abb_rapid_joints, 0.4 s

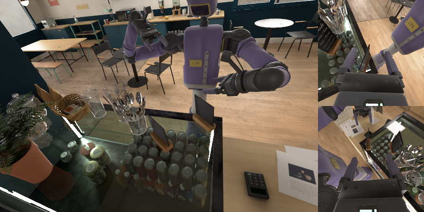R joints 39 69 29 135 -57 90 9, 221 -171 321, 50 69 -52, 82 -57 5, 68. L joints 72 34 -47 75 -50 101 -62, 345 60 219, -42 -78 -46, -89 45 6, 68. Torso joints 740. Camera 828 47 542, -70 -30 -65, -29 95 -13
T_ROB_R: MoveAbsJ [38.8,69.4,28.6,134.8,-57.1,89.5,9.0], vmax, fine, tool0;
T_ROB_R: g_MoveTo 68.0;
T_ROB_L: MoveAbsJ [72.4,33.8,-47.2,74.6,-50.4,100.8,-62.5], vmax, fine, tool0;
T_ROB_L: g_MoveTo 68.0;
Set_torso [739.5];

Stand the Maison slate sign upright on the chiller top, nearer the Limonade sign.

T_ROB_R: MoveAbsJ [38.5,69.1,28.9,135.1,-57.2,89.7,9.1], vmax, fine, tool0;
T_ROB_L: MoveAbsJ [77.9,27.2,-62.7,60.0,-48.3,102.7,-74.8], vmax, fine, tool0;
Set_torso [740.7];
